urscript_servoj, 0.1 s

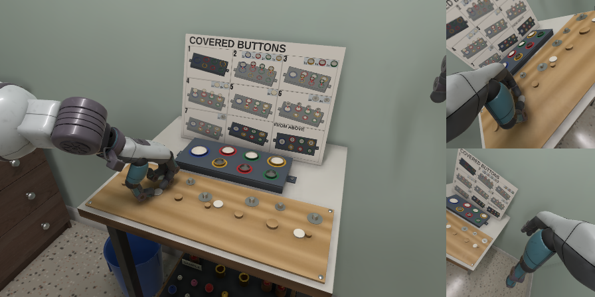R joints 32 119 22 111 -76 62 -146, 663 -413 325, 0 0 -100, 100 0 0, 119, tips 21 -14 152, 30 130 154, 6 130 155. L joints 128 47 -97 116 58 -60 56, 744 76 0, 1 -1 -100, -92 38 -1, 6, tips 24 -38 133, 27 -73 135, 9 -54 91. Torso joints 275. Camera 283 -259 486, 78 28 -55, 33 -94 -1
servoj([0.5646, 2.0737, 0.3895, 1.9459, -1.3347, 1.0871, -2.5526]) # right
rq_move(0) # right
set_thumb([0.021, -0.014, 0.152]) # right
set_index([0.030, 0.130, 0.154]) # right
set_middle([0.006, 0.130, 0.155]) # right
servoj([2.2362, 0.8240, -1.6888, 2.0283, 1.0093, -1.0524, 0.9835]) # left
rq_move(242) # left
set_thumb([0.024, -0.038, 0.133]) # left
set_index([0.027, -0.073, 0.135]) # left
set_middle([0.009, -0.054, 0.091]) # left
set_torso([0.275])

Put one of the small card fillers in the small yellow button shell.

servoj([0.5658, 2.0733, 0.3893, 1.9466, -1.3349, 1.0877, -2.5522]) # right
servoj([2.2487, 0.8312, -1.6810, 2.0220, 1.0558, -1.0292, 0.9100]) # left
rq_move(255) # left
set_thumb([0.025, -0.043, 0.132]) # left
set_index([0.028, -0.069, 0.134]) # left
set_middle([0.009, -0.054, 0.087]) # left
